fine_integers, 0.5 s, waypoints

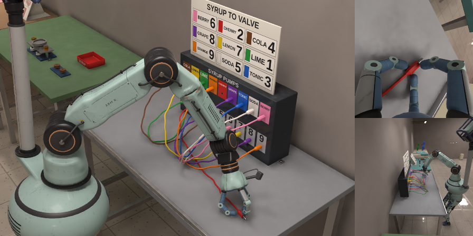R 396 -413 10, -11 -53 -84, -94 -23 26, 30, tips 0 -23 133, 20 11 132, -20 12 133. Base. Camera -477 -1204 1101, 52 68 -52, 79 -61 0
39631,-41277,961,20989,-15359,3241,2998,0,-2262,13272,2028,1106,13241,-2006,1176,13276,0,0,0

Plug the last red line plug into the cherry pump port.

39611,-41237,626,20996,-15348,3244,1972,0,-1762,13272,1628,906,13241,-1596,884,13270,26,-33,3
